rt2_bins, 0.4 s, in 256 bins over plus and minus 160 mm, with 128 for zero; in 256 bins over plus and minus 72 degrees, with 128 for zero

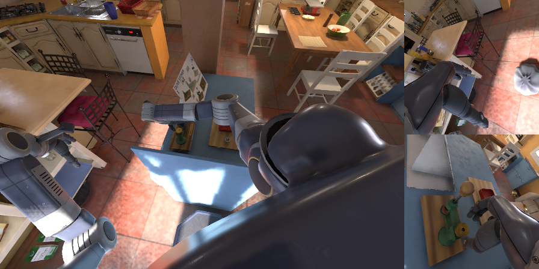R 565 -216 1026, 0 0 -100, 11 -99 0, 40, tips 15 20 124, 24 75 126, 6 76 125, -10 40 66, -21 39 59. L 545 190 1208, 0 0 -100, -100 0 0, 96, tips 15 12 123, 21 -106 124, 4 -106 125, -13 -107 122, -28 -104 102. Base. Head -36 56. Camera 93 -42 1662, 46 -33 -83, -58 -81 0

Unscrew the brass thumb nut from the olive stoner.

0 128 128 114 128 128 128 140 128 128 128 128 128 128 128 128 128 128 128 128 128 128 128 128 128 128 128 128 128 0 128 128 128 128 128 128 128 128 128 128 128 128 128 128 128 128 128 128 128 128
